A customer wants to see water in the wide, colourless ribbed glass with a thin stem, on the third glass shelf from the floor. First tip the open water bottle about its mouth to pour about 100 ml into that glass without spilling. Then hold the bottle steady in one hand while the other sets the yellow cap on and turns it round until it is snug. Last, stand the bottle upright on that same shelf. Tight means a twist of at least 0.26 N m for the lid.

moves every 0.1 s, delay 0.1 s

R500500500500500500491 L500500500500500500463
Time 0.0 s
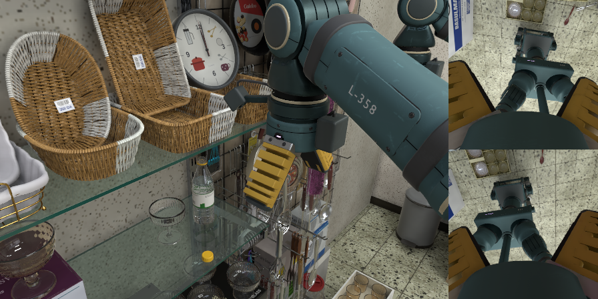C525 R584557411500600500569500572087e650549378 L521558345500600500570500572087e558549280

R497502501500499501500 L500503502
R491505502501498503500 L500509505500501500500
R481511506502496506500 L498520510501502501500
R469518509503494510500 L497532517501503501500
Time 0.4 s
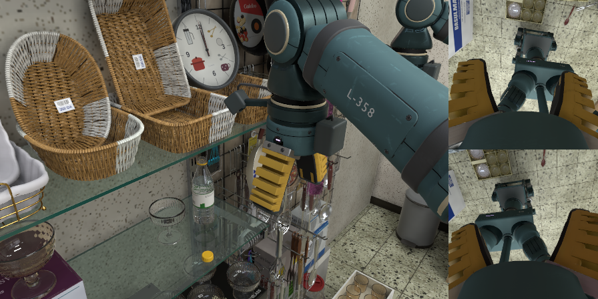C525 R581558411497600501568501573079e650549379 L521561346500600500570500571058e558549280

R461523511504492513500 L495540521501503501500
R456526512505491515500 L493545524501504501500
R454526512506491517500 L491546525502504501500
R453525511506491517500 L489546526502504501500
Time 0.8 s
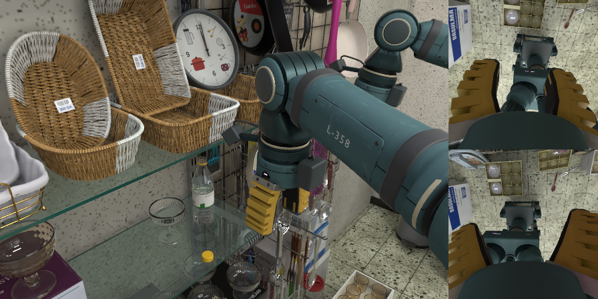C525 R565568416479598505558508581079e648550380 L519578355498600501574500568052e557549281

R453525511506492518500 L487546526502504501500
R454525511505492518500 L485546527502504502500
R454525511506492518500 L484545527502505502500
R455524511507493518500 L483544527502505502500
